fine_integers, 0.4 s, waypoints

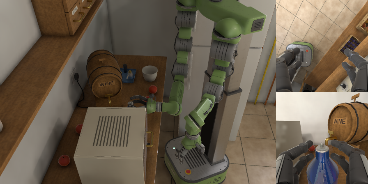R 540 32 187, 86 -51 0, -51 -86 1, 42, tips 19 -29 147, 18 29 147, -18 30 147, -18 -29 147. L 372 448 131, 0 0 -100, 100 9 0, 106, tips 18 61 147, 18 -61 147, -18 -61 147, -18 60 146. Base. Camera 871 1171 1286, -24 -72 -65, -94 35 -4
53968,3223,18748,19187,-5227,19108,4195,1855,-2895,14662,1842,2901,14655,-1842,2951,14653,-1842,-2915,14669,37223,44804,13087,-21187,-23191,-4,10591,1842,6103,14663,1842,-6088,14656,-1842,-6088,14656,-1842,6036,14648,0,0,0

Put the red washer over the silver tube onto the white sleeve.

50286,4560,23211,19545,-7083,18777,4208,1856,-2903,14659,1842,2855,14679,-1842,2917,14648,-1842,-2883,14664,37185,44828,13092,-21177,-23180,-20,10576,1843,6120,14659,1842,-6068,14643,-1842,-6068,14643,-1842,6071,14642,2,-5,-1
